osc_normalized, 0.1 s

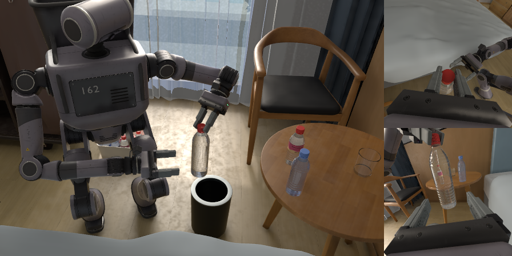R 365 192 696, 19 98 -4, 98 -19 0, 88. L 374 291 842, 45 -65 -61, -82 -58 0, 30. Camera 1227 -74 1533, -75 29 -60, 35 94 2

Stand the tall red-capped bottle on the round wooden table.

[0.000, 0.000, 0.000, 0.000, 0.000, 0.000, -0.86, -0.018, 0.133, 0.010, 0.004, 0.003, 0.092, 0.52]
